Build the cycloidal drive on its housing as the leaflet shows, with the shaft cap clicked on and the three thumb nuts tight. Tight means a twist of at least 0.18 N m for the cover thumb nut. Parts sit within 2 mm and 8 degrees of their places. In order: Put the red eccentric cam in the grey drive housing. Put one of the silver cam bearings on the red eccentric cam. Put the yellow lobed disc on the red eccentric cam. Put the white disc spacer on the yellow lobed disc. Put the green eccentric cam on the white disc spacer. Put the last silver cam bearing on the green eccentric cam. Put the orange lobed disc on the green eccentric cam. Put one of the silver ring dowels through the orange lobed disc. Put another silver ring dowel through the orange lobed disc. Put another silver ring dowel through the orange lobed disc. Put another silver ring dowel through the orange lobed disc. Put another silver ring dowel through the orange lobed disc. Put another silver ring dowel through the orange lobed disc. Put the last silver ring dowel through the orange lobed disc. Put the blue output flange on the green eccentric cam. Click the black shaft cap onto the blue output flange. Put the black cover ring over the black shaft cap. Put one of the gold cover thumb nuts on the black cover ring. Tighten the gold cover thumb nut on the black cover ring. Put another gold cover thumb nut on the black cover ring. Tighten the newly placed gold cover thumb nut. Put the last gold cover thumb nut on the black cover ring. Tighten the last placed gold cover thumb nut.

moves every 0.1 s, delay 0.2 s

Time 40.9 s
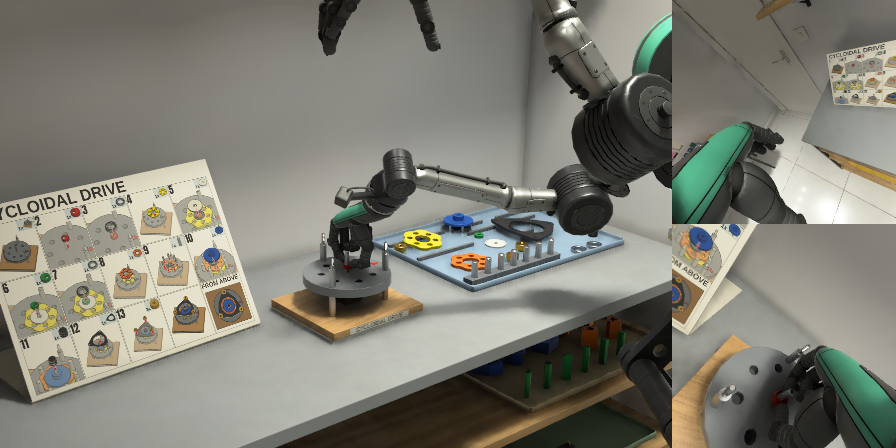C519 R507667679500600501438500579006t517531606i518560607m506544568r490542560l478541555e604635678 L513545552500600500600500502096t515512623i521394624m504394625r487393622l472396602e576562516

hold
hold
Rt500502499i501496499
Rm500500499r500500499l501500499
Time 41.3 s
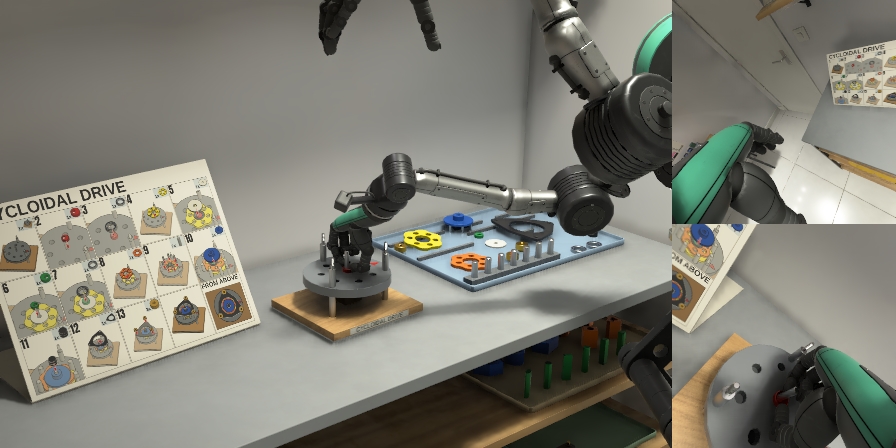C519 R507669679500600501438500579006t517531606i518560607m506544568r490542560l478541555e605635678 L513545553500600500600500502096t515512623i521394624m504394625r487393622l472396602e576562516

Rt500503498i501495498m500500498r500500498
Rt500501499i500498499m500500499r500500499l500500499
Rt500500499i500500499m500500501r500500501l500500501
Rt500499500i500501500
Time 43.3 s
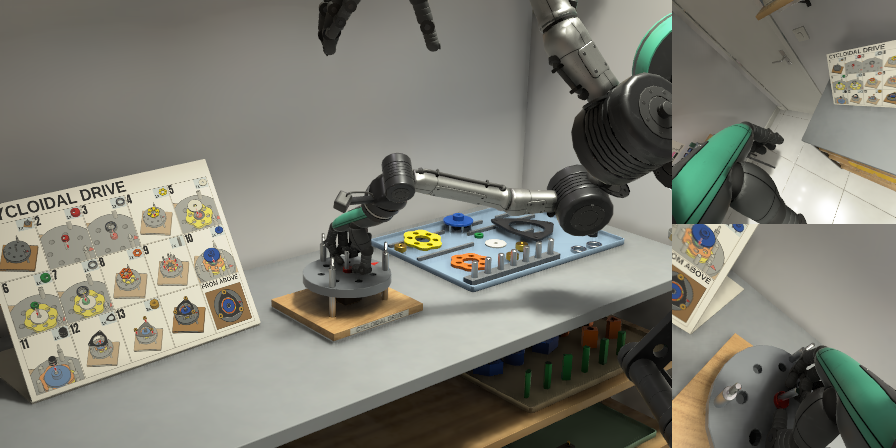C519 R506667678500600500438500579020t517522606i517572608m506543574r490540566l478539559e604635678 L513545552500600500600500502096t515512623i521394624m504394625r487393622l472396602e576562516

R508466513499499499500t501484515i500516514
R514468526t501483509i500512508e505494521
R520477537499498498500t502488504
R524489545499498498500t500494501i500506500
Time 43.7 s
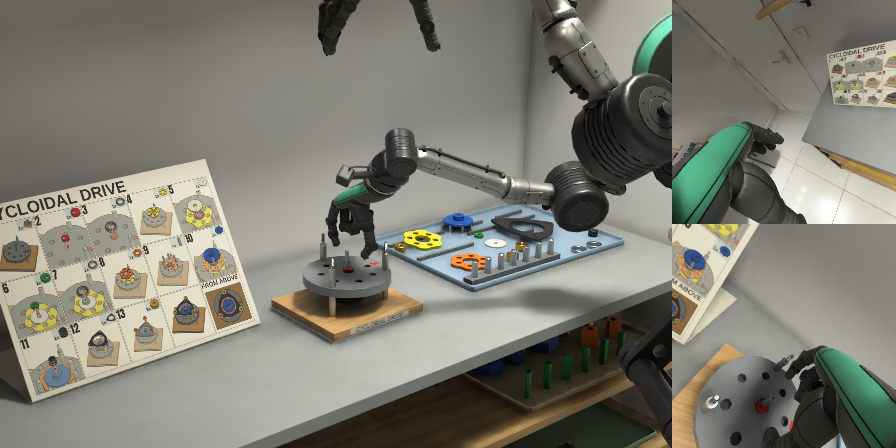C519 R509655682500600500438500578050t516503623i515593625m506543574r490540566l478539559e604633683 L513545552500600500600500502096t515512623i521394624m504394625r487393622l472396602e576562516

R526498548498498498500t499497500
R526502548
R526504548499499499500
R526505548499498498500
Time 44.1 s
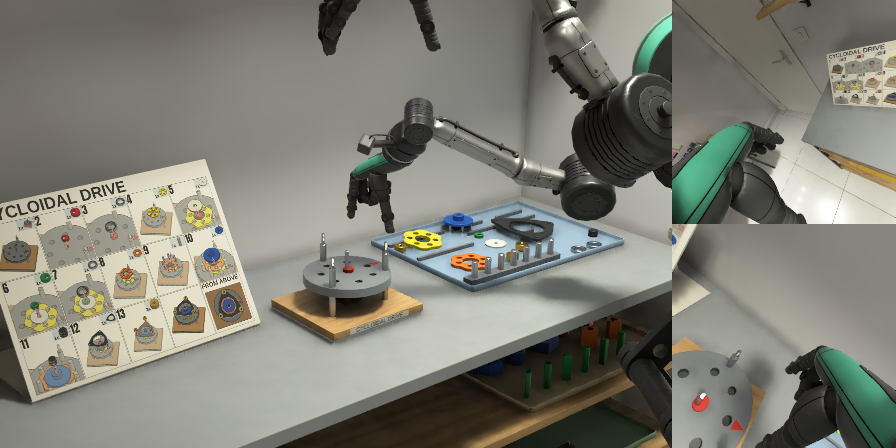C519 R519651701503600498436504577063t515493625i515599626m506543574r490540566l478539559e615632694 L513545553500600500600500502096t515512623i521394624m504394625r487393622l472396602e576562516

R526505548499498498500
R526506548
R526506548499499499500
R526505548499498498500
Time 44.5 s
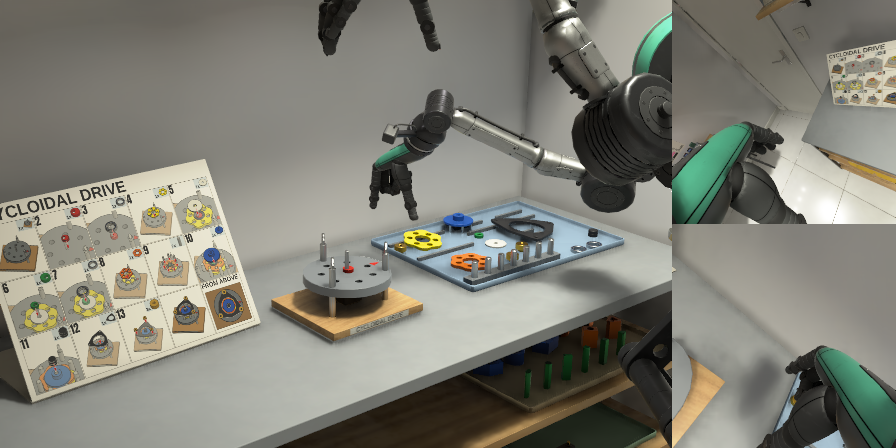C519 R530653722505600496434506575064t515492624i515599626m506543574r490540566l478539559e626631701 L513545552500600500600500502096t515512623i521394624m504394625r487393622l472396602e576562516

R529505545499498498500
R533506542499499499500
R539507535499499499500
R545507527499498498500
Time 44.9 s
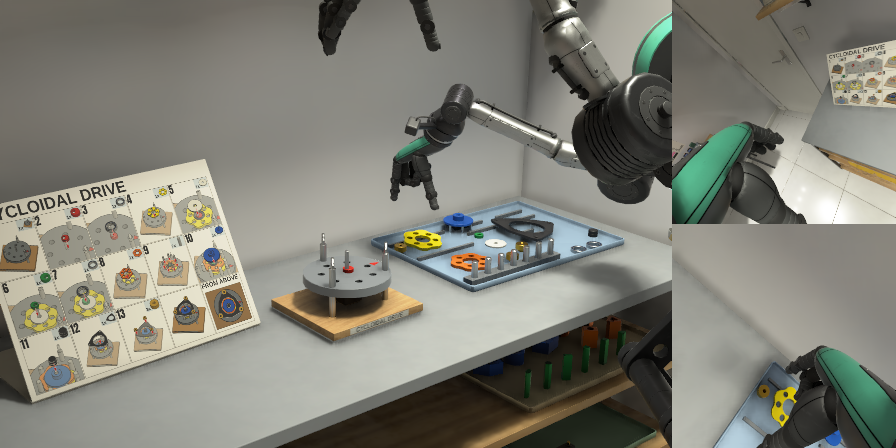C519 R542656742507600494432509573064t515492624i515599626m506543574r490540566l478539559e636629705 L513545552500600500600500502096t515512623i521394624m504394625r487393622l472396602e576562516

R550506516
R553506506499499499500e542503489
R554507499499498498500
R553507495499498498500
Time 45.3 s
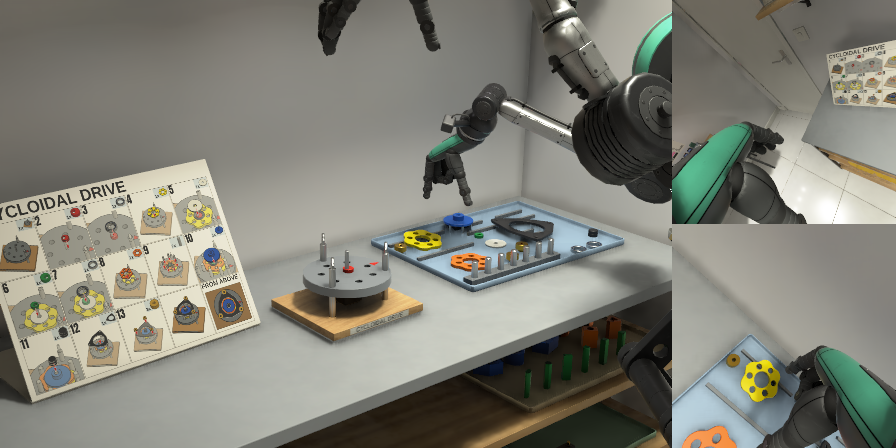C519 R562659752508599492431511572064t515492624i515599626m506543574r490540566l478539559e652630703 L513545553500600500600500502096t515512623i521394624m504394625r487393622l472396602e576562516

R553507492498498498500
R553507491
R554507491498499498500
R554507491498498498500
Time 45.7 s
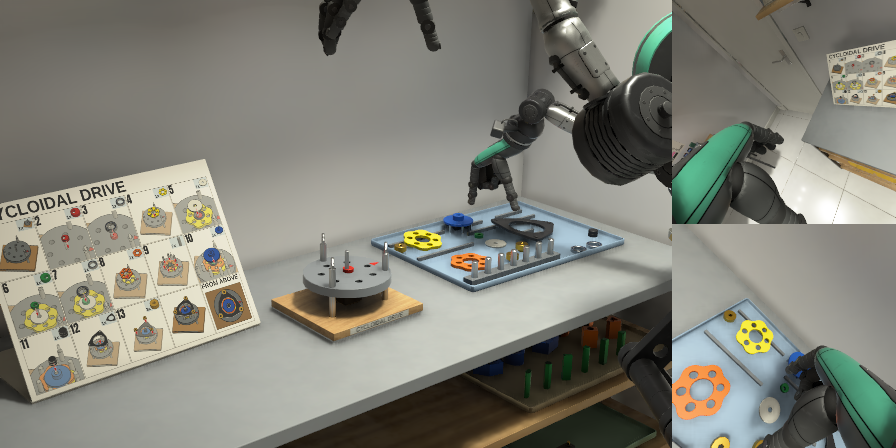C519 R585661749510599491429514569064t515492624i515599626m506543574r490540566l478539559e669631692 L513545552500600500600500502096t515512623i521394624m504394625r487393622l472396602e576562516

R553507491498498498500
R553507491498498498500
R552508491498499498500
R551511492498499498500
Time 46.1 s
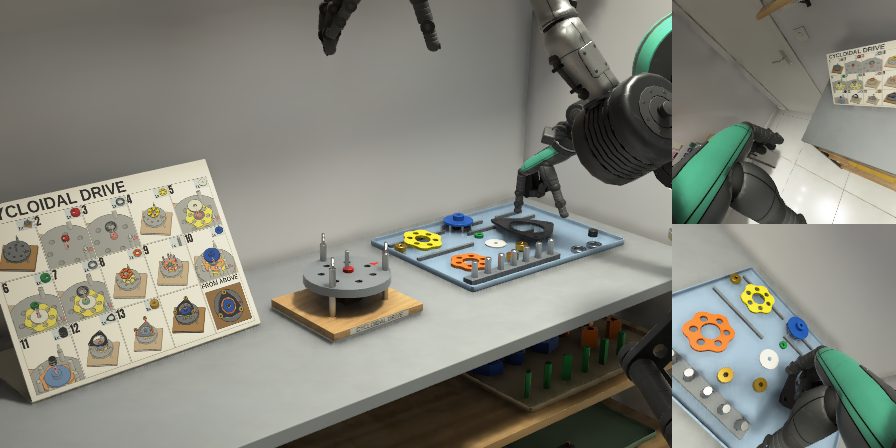C519 R609664746512599489428516568064t515492624i515599626m506543574r490540566l478539559e684628679 L513545552500600500600500502096t515512623i521394624m504394625r487393622l472396602e576562516

R545516492498498498500
R537520493
R526521494499499499500
R514519496
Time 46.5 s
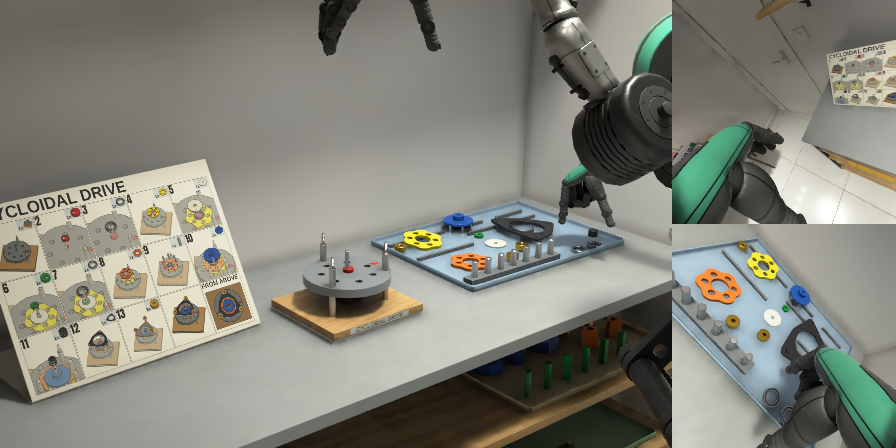C519 R629669742515598487427520565064t515492624i515599626m506543574r490540566l478539559e692624667 L513545552500600500600500502096t515512623i521394624m504394625r487393622l472396602e576562516

R505514498
R501507499
hold
hold
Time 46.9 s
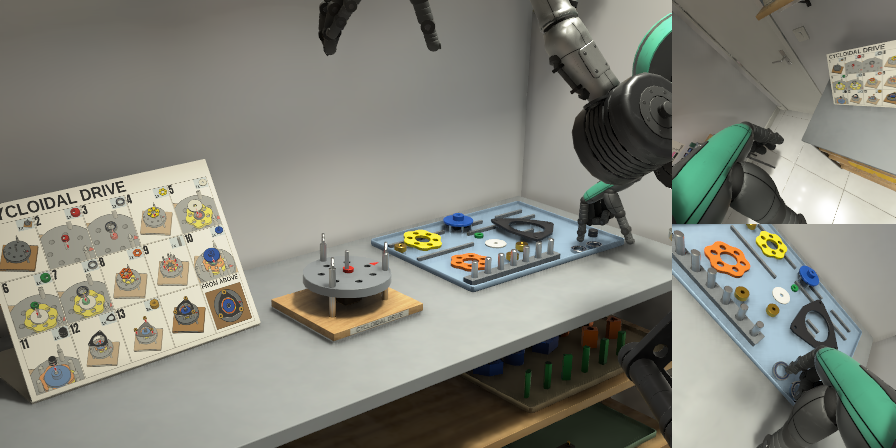C519 R635676740516598487427520565064t515492624i515599626m506543574r490540566l478539559e693624663 L513545552500600500600500502096t515512623i521394624m504394625r487393622l472396602e576562516

hold
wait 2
R499501501
R498503501
R498503500
